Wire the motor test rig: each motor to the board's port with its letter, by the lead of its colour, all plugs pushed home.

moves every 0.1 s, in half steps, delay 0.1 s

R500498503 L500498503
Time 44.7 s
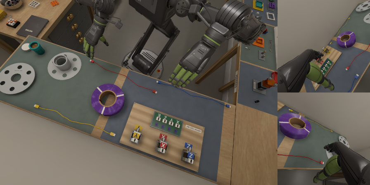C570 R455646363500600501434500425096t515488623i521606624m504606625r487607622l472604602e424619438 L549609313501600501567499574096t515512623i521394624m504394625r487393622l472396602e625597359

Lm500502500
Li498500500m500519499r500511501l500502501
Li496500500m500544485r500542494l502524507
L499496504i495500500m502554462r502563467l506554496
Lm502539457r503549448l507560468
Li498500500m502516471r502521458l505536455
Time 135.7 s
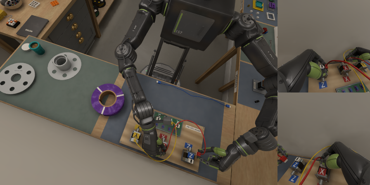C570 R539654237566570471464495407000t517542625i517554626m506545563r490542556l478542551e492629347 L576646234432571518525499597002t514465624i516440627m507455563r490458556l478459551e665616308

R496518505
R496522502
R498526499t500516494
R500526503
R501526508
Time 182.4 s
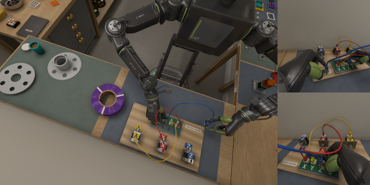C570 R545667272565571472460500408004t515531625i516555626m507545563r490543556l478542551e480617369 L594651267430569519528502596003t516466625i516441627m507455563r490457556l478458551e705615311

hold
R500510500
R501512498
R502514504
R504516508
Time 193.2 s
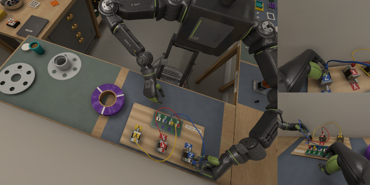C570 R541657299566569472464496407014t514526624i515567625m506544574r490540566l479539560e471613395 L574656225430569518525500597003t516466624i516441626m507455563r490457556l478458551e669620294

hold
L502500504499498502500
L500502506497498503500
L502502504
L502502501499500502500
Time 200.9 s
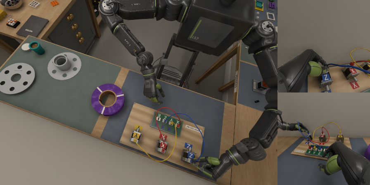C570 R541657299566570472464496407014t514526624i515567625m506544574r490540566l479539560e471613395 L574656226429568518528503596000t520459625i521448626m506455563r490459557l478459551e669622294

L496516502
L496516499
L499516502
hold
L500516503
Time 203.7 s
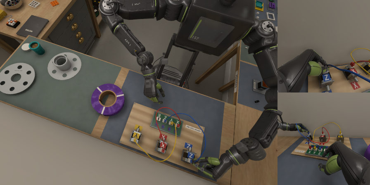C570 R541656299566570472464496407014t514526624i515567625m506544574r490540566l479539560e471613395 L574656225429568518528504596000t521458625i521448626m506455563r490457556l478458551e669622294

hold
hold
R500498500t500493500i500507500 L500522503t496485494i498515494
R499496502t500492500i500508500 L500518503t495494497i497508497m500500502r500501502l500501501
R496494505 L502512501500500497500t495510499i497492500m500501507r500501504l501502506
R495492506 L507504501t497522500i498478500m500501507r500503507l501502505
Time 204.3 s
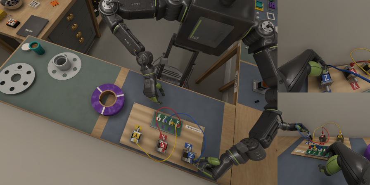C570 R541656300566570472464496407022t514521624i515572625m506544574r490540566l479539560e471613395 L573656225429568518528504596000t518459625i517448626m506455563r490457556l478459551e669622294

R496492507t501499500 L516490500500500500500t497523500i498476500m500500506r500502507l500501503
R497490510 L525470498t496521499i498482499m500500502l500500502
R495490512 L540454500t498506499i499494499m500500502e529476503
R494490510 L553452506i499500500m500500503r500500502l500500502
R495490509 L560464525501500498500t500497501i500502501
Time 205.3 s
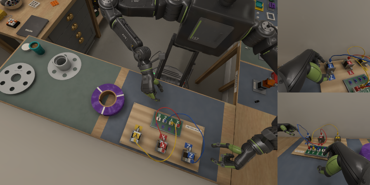C570 R537652303566570472464496407026t515518624i515575625m506544574r490540566l479539560e470611402 L593647238430569518528503596026t515481625i515425626m506456574r490460566l478461559e693615302

R494492510 L539502596e568484550
R494490508 L538502598
R494492508 L538506598
R494488508 L536500591
R495494506 L528502571
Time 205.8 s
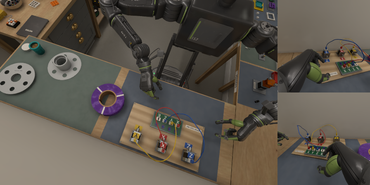C570 R536650305566570472464496407026t515518624i515575625m506544574r490540566l479539560e470610405 L604647264430569518528504596026t515481625i515425626m506456574r490460566l479461559e711613317

R496494505 L519502548
L509500523
L502500510
hold
hold
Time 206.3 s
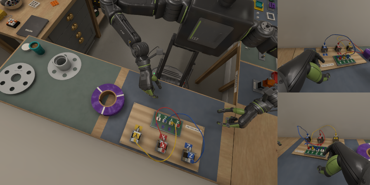C570 R535649306566570472464496407026t515518624i515575625m506544574r490540566l479539560e470610407 L609648275430569518528503596026t515481625i515425626m506456574r490460566l479461559e718613325

hold
hold
hold
hold
hold
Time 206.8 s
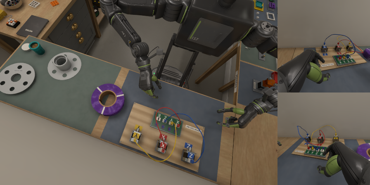C570 R535649306566570472464496407026t515518624i515575625m506544574r490540566l479539560e470610407 L609648275430569518528503596026t515481625i515425626m506456574r490460566l479461559e718613325

hold
hold
hold
hold
hold
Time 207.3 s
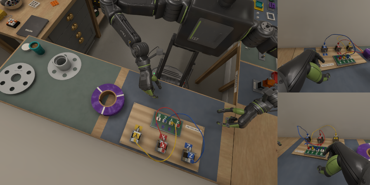C570 R535649306566570472464496407026t515518624i515575625m506544574r490540566l479539560e470610406 L609648275430569518528503596026t515481625i515425626m506456574r490460566l479461559e718613325

done
